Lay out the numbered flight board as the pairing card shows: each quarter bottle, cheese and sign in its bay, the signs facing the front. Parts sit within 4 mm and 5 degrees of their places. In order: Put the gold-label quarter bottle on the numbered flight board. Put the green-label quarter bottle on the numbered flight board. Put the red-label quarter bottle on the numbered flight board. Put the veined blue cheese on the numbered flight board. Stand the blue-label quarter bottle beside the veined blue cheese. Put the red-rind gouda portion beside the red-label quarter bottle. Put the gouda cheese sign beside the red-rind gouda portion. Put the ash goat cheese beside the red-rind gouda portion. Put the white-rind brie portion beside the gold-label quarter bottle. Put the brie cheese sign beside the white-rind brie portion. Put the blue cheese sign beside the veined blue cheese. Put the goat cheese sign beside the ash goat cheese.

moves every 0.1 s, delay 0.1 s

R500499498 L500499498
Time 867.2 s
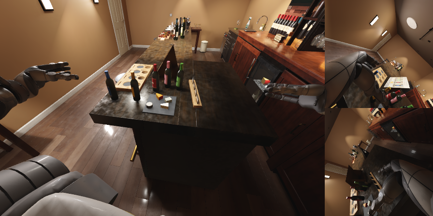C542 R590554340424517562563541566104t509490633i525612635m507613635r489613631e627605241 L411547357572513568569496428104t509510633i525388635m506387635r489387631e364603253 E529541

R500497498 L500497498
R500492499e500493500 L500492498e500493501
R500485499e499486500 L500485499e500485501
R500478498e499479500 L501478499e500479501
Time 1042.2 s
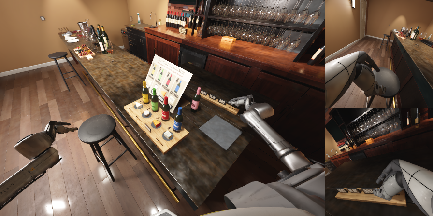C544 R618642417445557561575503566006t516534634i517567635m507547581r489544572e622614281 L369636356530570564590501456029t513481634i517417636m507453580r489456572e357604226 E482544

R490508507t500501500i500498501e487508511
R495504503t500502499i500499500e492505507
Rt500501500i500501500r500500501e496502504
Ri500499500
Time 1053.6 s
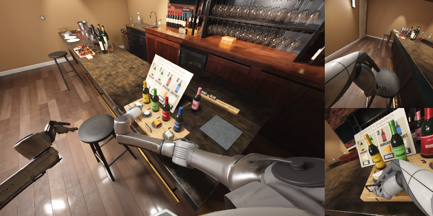C544 R445644400453552572584500554005t516536634i517565636m507549572r489545565e523626311 L369636356531570564590501456029t513481634i517417636m507453580r489456572e358604225 E482544

Rm500501504
Rm500500502r500499504
Rm500500502
hold
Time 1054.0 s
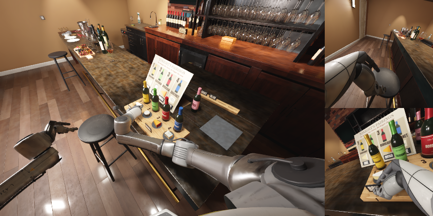C544 R445644400453552572584500554004t516536634i517565636m507548578r489544571e523626311 L369636356531570564590501456029t513481634i517417636m507453580r489456572e358604225 E482544

Rm500500502
hold
hold
hold
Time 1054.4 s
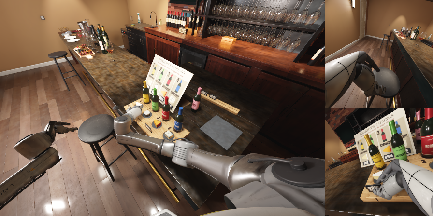C544 R445644400453552572584500554004t516536634i517565636m507547580r489544571e523626311 L369636356531570564590501456029t513481634i517417636m507453580r489456572e358604225 E482544

hold
hold
hold
R504492497
R508485493e507500503
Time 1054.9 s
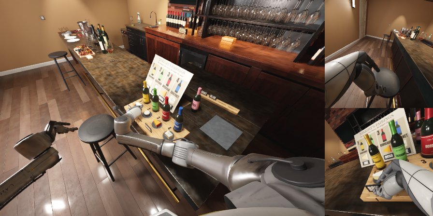C544 R445644400453552572584500554004t516536634i517565636m507547580r489544571e524626311 L369636356531570564590501456029t513481634i517417636m507453580r489456572e358604225 E482544

R513475486e513503502
R517467482t500499500i500502500e514505501
R515455487499499500500t500498500i500503500e509500504
R511446495e501492511
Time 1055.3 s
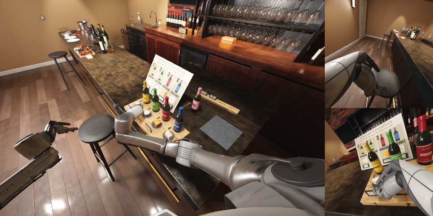C544 R450633394453552571584501555005t516536634i517566636m507547580r489544571e529627312 L369636356531570564590501456029t513481634i517417636m507453580r489456572e358604225 E482544

R507441500500499500500t500498500e496486516
R507441501500499500500t500499500e494483518
R507440502500498500500e493481519
R508441501e491479519
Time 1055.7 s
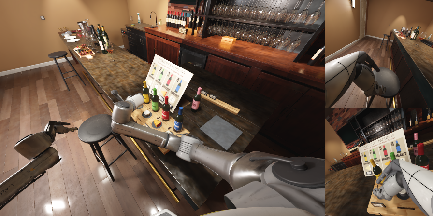C544 R452610394451553570583501556008t516534634i517568636m507547580r489544571e528622318 L369636356531570564590501456029t513481634i517417636m507453580r489456572e358604225 E482544

R509441501500499500500e490478520
R511442501500498500500e491476521
R519445503499498500500e497478520
R529451504e506480519
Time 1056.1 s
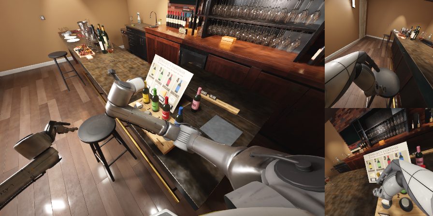C544 R456586395449553568581501559008t516534634i517568636m507547580r489544571e525613326 L369636356531570564590501456029t513481634i517417636m507453580r489456572e358604225 E482544

R542464507500499500500
R552478509
R557490510500499500500e538505506
R558496509500499500500e542507503
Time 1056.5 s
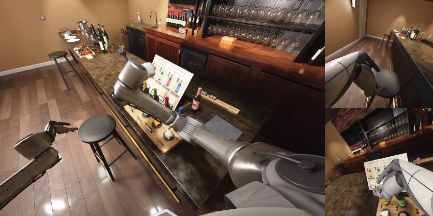C544 R473573398449554567580502560008t516534634i517568636m507547580r489544571e536611331 L369636356531570564590501456029t513481634i517417636m507453580r489456572e358604225 E482544

R559499510500499499500e544507500
R559499510e543507497
R559499510500499500500e543506495
R559499509e543506494
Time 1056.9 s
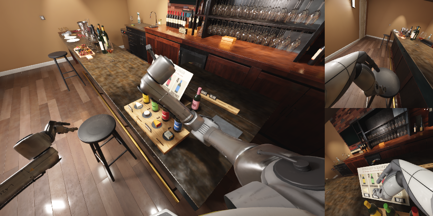C544 R496573403448554566579501562008t516534634i517568636m507547580r489544571e554614330 L369636356531570564590501456029t513481634i517417636m507453580r489456572e358604225 E482544

R559499509500499500500e542504492
R559499510e541502491
R559499510500499500500e541501489
R559500510e540500488
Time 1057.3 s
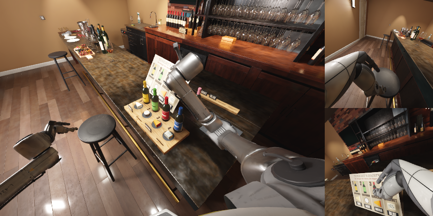C544 R520573407446554565578502563008t516534634i517568636m507547580r489544571e571616326 L369636356531570564590501456029t513481634i517417636m507453580r489456572e358604225 E482544

R558499509e538499487
R558499509500500500500
R559499509
R559500510500499499500
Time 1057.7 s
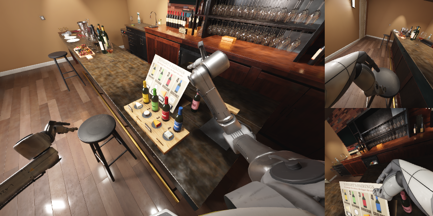C544 R543573411446555563577502564008t516534634i517568636m507547580r489544571e586615320 L369636356531570564590501456029t513481634i517417636m507453580r489456572e357604225 E482544

R558500510e533493486
R558499509e532492486
R558498509500500500500
R558499509
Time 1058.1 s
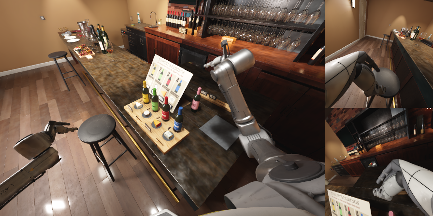C544 R567573416445555563576502565008t516534634i517568636m507547580r489544571e600612314 L369636356531570564590501456029t513481634i517417636m507453580r489456572e357604225 E482544

R558500509500499500500
R557501509
R555508509
R552517508500500499500e517496487
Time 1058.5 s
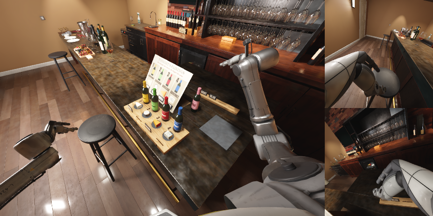C544 R590573420444555561575502566008t516534634i517568636m507547580r489544571e608609309 L369636356531570564590501456029t513481634i517417636m507453580r489456572e357604225 E482544

R542532506e510504484
R530545504e502513482
R517554502
R509556501
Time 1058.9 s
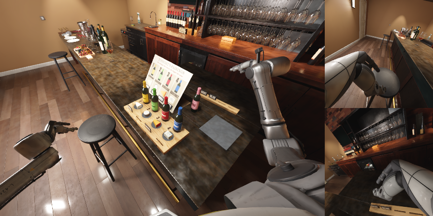C544 R606588423444556561574502567008t516534634i517568636m507547580r489544571e610613302 L369636356530570564590501456029t513481634i517417636m507453580r489456572e357604225 E482544

R505557500
R504558499
R505557499500500500500
R506557499
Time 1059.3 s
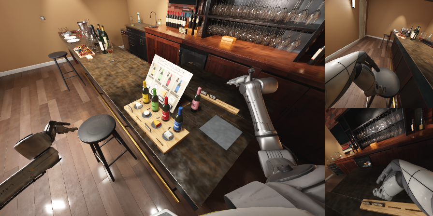C544 R609612424444556561574502567008t516534634i517568636m507547580r489544571e606622295 L369636356531570564590501456029t513481634i517417636m507453580r489456572e357604225 E482544

R506557500
R505554500
R503533499
R501512498
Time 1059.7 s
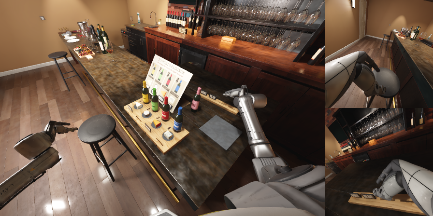C544 R611636424443556561574502567008t516534634i517568636m507547580r489544571e601627291 L369636356530570564590501456029t513481634i517417636m507453580r489456572e357604225 E482544

hold
hold
hold
hold
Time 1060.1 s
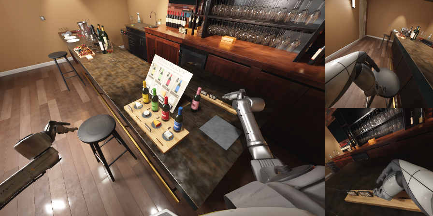C544 R611636424444556561574502567008t516534634i517568636m507547580r489544571e601627291 L369636356530570564590501456029t513481634i517417636m507453580r489456572e357604226 E482544

R499499499
R498498499
hold
hold
R500499499
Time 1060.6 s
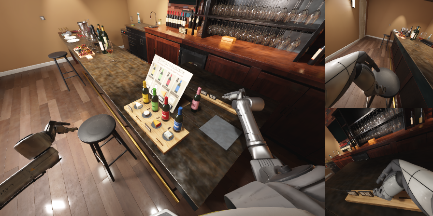C544 R611636424444556561574502567008t516534634i517568636m507547580r489544571e601627291 L369636356531570564590501456029t513481634i517417636m507453580r489456572e357604226 E482544

hold
R495504504
R486513512500501500500
R479519517t500501500i500499500
R479519518t500505499i500495499m500500499r500500499
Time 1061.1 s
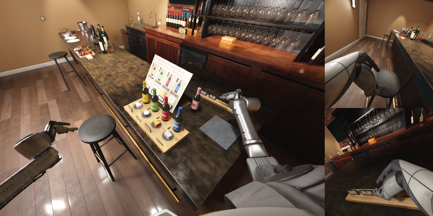C544 R606640429444556561575502566008t516534634i517568636m507547580r489544571e596628296 L369636356530570564590501457029t513481634i517417636m507453580r489456572e357604226 E482544

R483514515t500501500i500498500m499500500r500499500
R488509511t500502500i500498500
R493506505t500505499i500495499m500500499r500500499
R497502501t500499500i500499500m501500500r500501500
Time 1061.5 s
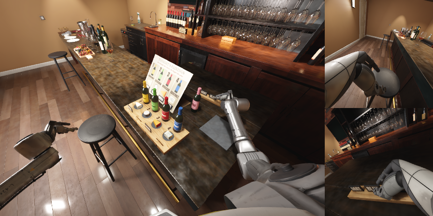C544 R601646434444556561575502566000t517538634i517562635m507547580r489543571e591629300 L369636356530570564590501456029t513481634i517417636m507453580r489456572e357604225 E482544

Rt500499500i500501500
Rm500500501r500500501
Rt500502500i500498500
Rt500504500i500496500
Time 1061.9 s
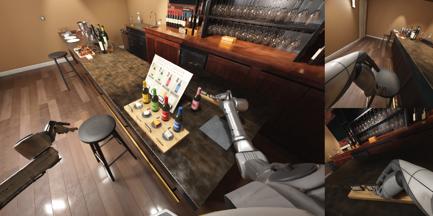C544 R600646434444556561575502566003t516537634i517564635m507547580r489544572e590629300 L369636356531570564590501456029t513481634i517417636m507453580r489456572e357604225 E482544

hold
Rt500503500i500496500
Rt500503500i500496500
Rt500503500i500496500
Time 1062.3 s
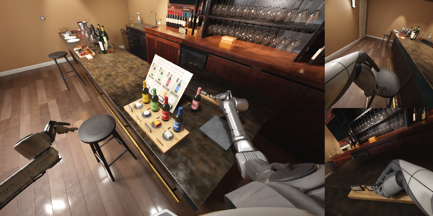C544 R600646434444556561575502566000t517541634i517559636m507547580r489544572e590629300 L369636356531570564590501456029t513481634i517417636m507453580r489456572e357604225 E482544

Rt500499500i500499500
Rt500504499i501495498m500500499r500500499
Rt501509497i502491496m500500496r500500497
Rt501512496i502490496
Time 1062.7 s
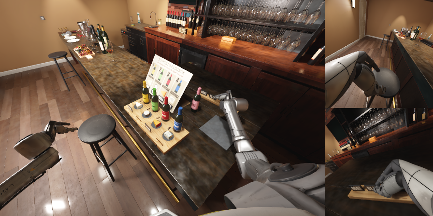C544 R601646434444556561575502566000t517541634i518557635m507547579r489544570e590629300 L369636356531570564590501456029t513481634i517417636m507453580r489456572e357604225 E482544

R500496499t501511496m500500497r500500497
R500490499t501511496m500500497r500500497
R501483499t501510497m500500497r500500497
R500479499t501510497i502490496m500500497r500500497
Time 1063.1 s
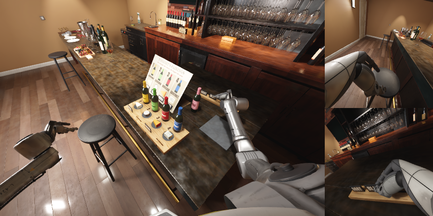C544 R601643434444556561575502566000t517542634i518557635m507547575r489544566e591628300 L369636356531570564590501456029t513481634i517417636m507453580r489456572e357604225 E482544

R500482499t501510497m500500497r500501497
R500490499
Rt501510496i501490496m500500497r500501497
hold
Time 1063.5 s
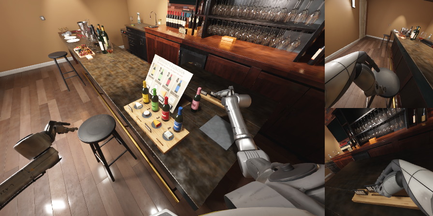C544 R601638434444556561575502566000t517542634i519557635m507548571r489545563e592628301 L369636356531570564590501456029t513481634i517417636m507453580r489456572e357604225 E482544

Rt501510497m500500497r500501498
R499491498e503498502
R499477498t501510497m500501498r500501499e505495504
R500465498e507492506
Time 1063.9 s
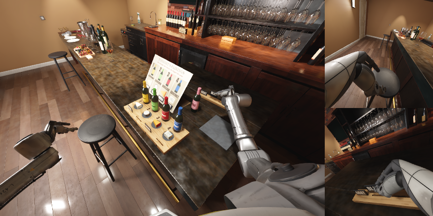C544 R600635434444556561575502566000t517542634i519557635m507548568r489546561e593627301 L369636356531570564590501456029t513481634i517417636m507453580r489456572e357604225 E482544

R501461499e507490508
R500470499e505492508
R500484499e502496505
R500495499e500498503
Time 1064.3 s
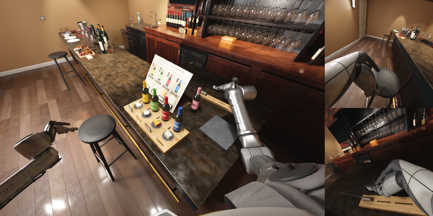C544 R601623434444556561575502566000t517542634i519557635m507549568r489546561e595624303 L369636356531570564590501456029t513481634i517417636m507453580r489456572e357604225 E482544

Re499499502
hold
B498503500
B492511499
B483522499
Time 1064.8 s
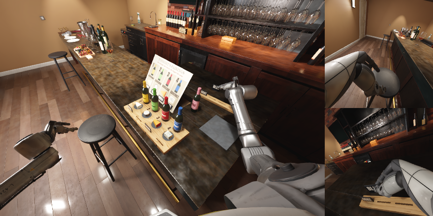C544 R600624434444556561575502566000t517542634i519557635m507549568r489546561e594624301 L369636356530570564590501456029t513481634i517417636m507453580r489456572e356604224 E482544

B475534498
B468543498
B464549498
B462551498
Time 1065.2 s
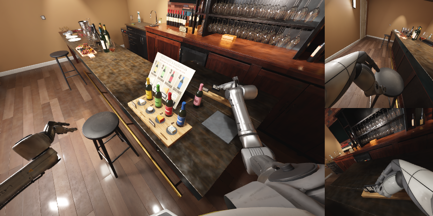C544 R600623433444556561575502566000t517542634i519557635m507549568r489546561e593624299 L368636355530570564590501457029t513481634i517417636m507453580r489456572e354603221 E482544

R501501501500501500500 B463551497
B466547497
B471540498
B477530499
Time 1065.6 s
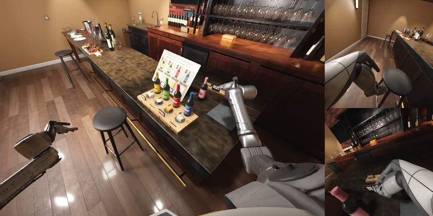C544 R601623434445556562576502565000t517542634i519557635m507549568r489546561e594624302 L369636356531570565590501456029t513481634i517417636m507453580r489456572e357604225 E482544

B486519499
hold
Rt503511496i501491497
hold
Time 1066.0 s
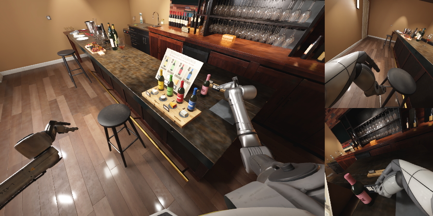C544 R601622435445556562576502565000t517542634i519557635m507549568r489546561e596624305 L369636357531570565590501456029t513481634i517417636m507453580r489456572e358604228 E482544

hold
Rt503509497i501489496
hold
hold
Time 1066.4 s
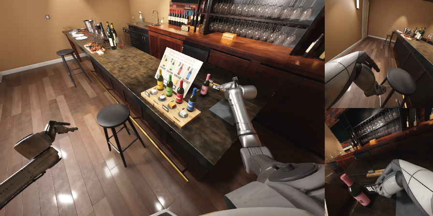C544 R601623434445556562576502566000t517543634i518558635m507549568r489546561e595625303 L369636356530570564590501456029t513481634i517417636m507453580r489456572e357604225 E482544

hold
hold
hold
R490497480
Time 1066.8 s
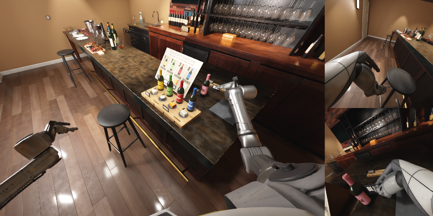C544 R601623434445556562576502565000t517543634i518558635m507549568r489546561e595624303 L369636356531570564590501456029t513481634i517417636m507453580r489456572e357604225 E482544

R480494460500501500500
R475493449
R474493449500501501500
R474495451
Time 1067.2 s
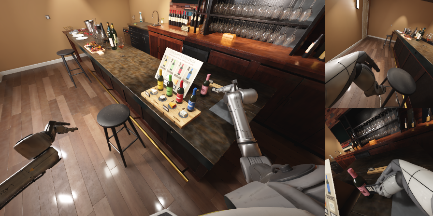C544 R593621419446556563577502564000t517543634i518558635m507549568r489546561e592633290 L369636356531570564590501456029t513481634i517417636m507453580r489456572e357604225 E482544

R474496453500500501500
R474496452500500501500
R474496451500500501500e489514465
R474495451500500501500e488513466
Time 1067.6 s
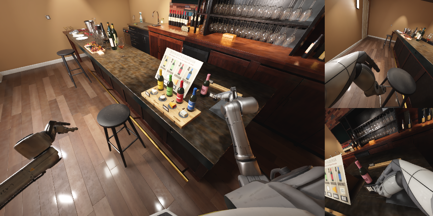C544 R583620400446555564577502563000t517543634i518558635m507549568r489546561e586641275 L369636356531570564590501456029t513481634i517417636m507453580r489456572e357604225 E482544

R473495452500500501500e485512467
R471497453e481511468
R469499455499501501500e477510468
R466502458e475509468
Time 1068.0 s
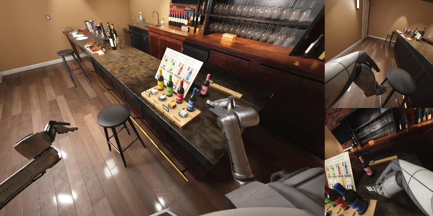C544 R572618381447555564578503562000t517543634i518558635m507549568r489546561e579646261 L369636356531570564590501456029t513481634i517417636m507453580r489456572e357604226 E482544

R463503461500501501500e487505468
R458508469500501502500e500501472
R455513478500501502500e504499480
R454518493500501502500e499499494
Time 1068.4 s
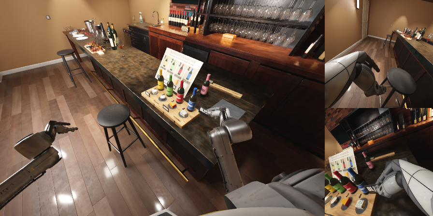C544 R556620367448554566580504560000t517543634i518558635m507549568r489546561e576647250 L369636356531570564590501456029t513481634i517417636m507453580r489456572e358604226 E482544

R455522507e494501507
R456524518500501502500e495501520
R458526523e491502524
R461525524500501501500e492501528
